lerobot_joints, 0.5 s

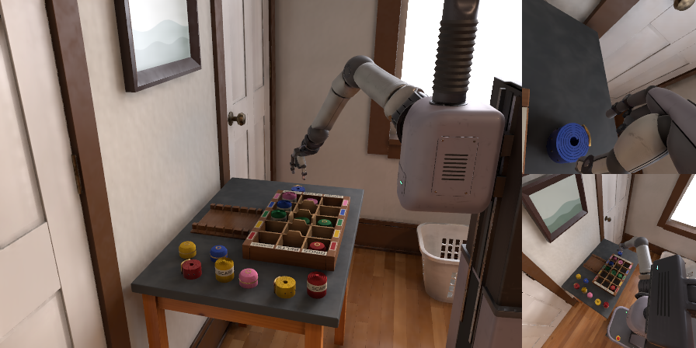R joints 130 56 -28 76 11 2 -21, 380 -623 90, 0 1 -100, 61 -80 0, 38, tips 13 5 105, 13 73 106, 5 37 62, -8 34 55. Torso joints 765. Base. Camera 281 902 679, 14 -92 -36, -99 -15 -2
{"j1.pos": 129.8, "j2.pos": 56.5, "j3.pos": -27.9, "j4.pos": 76.2, "j5.pos": 10.9, "j6.pos": 1.8, "j7.pos": -21.0, "grip.pos": 47, "thumb_x.pos": 12.6, "thumb_y.pos": 4.9, "thumb_z.pos": 104.5, "index_x.pos": 12.5, "index_y.pos": 73.4, "index_z.pos": 105.6, "middle_x.pos": 5.3, "middle_y.pos": 36.8, "middle_z.pos": 61.9, "ring_x.pos": -8.4, "ring_y.pos": 33.6, "ring_z.pos": 55.1, "t1.pos": 765.0, "forward.pos": 0.0, "left.pos": 0.0, "turn_left.pos": 0.0}

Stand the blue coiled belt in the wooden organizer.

{"j1.pos": 121.9, "j2.pos": 59.4, "j3.pos": -20.8, "j4.pos": 72.0, "j5.pos": 10.3, "j6.pos": 2.8, "j7.pos": -21.4, "grip.pos": 53, "thumb_x.pos": 12.6, "thumb_y.pos": 0.9, "thumb_z.pos": 104.5, "index_x.pos": 12.5, "index_y.pos": 77.4, "index_z.pos": 105.6, "middle_x.pos": 5.3, "middle_y.pos": 36.8, "middle_z.pos": 62.0, "ring_x.pos": -8.5, "ring_y.pos": 33.6, "ring_z.pos": 55.2, "t1.pos": 765.0, "forward.pos": 0.0, "left.pos": 0.0, "turn_left.pos": 0.0}
